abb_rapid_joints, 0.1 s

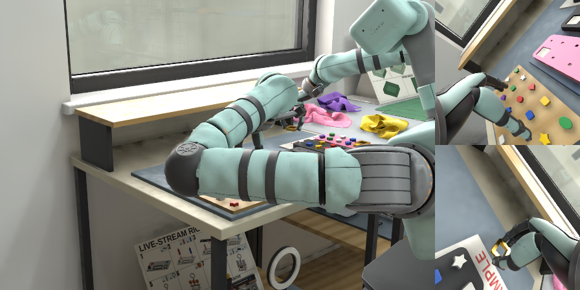R joints 139 81 -123 89 113 -43 33, 692 -324 66, 2 -1 -100, 98 20 2, 30, tips 13 16 105, 18 58 106, 3 58 106. L joints 98 53 -49 123 104 -125 118, 544 70 81, 0 0 -100, -99 14 0, 81, tips 13 10 103, 18 -86 105, 4 -90 105. Torso joints 65. Base. Camera -217 1031 479, 64 -72 -28, -75 -66 0
T_ROB_R: MoveAbsJ [139.0,81.0,-123.4,89.0,113.2,-43.5,32.8], vmax, fine, tool0;
T_ROB_R: g_MoveTo 29.6;
T_ROB_R: Set_thumb [13.3,15.7,104.7];
T_ROB_R: Set_index [17.6,58.2,105.7];
T_ROB_R: Set_middle [2.9,57.6,105.8];
T_ROB_L: MoveAbsJ [97.9,52.7,-48.5,122.6,103.7,-125.2,118.3], vmax, fine, tool0;
T_ROB_L: g_MoveTo 80.6;
T_ROB_L: Set_thumb [12.6,10.2,103.3];
T_ROB_L: Set_index [17.7,-86.1,105.2];
T_ROB_L: Set_middle [3.6,-89.5,104.9];
Set_torso [64.9];
Set_base [0.0,0.0,0.0];

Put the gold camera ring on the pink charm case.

T_ROB_R: MoveAbsJ [141.2,78.6,-122.4,98.2,100.1,-47.4,56.7], vmax, fine, tool0;
T_ROB_R: g_MoveTo 14.9;
T_ROB_R: Set_thumb [13.8,25.1,103.6];
T_ROB_R: Set_index [17.4,52.5,104.6];
T_ROB_R: Set_middle [3.1,53.2,104.6];
T_ROB_L: MoveAbsJ [97.5,52.6,-48.5,122.6,103.4,-125.1,118.1], vmax, fine, tool0;
T_ROB_L: Set_thumb [12.7,9.5,103.4];
T_ROB_L: Set_index [17.8,-89.2,104.0];
T_ROB_L: Set_middle [3.6,-89.7,104.9];
Set_torso [66.0];
Set_base [0.1,-0.2,0.0];
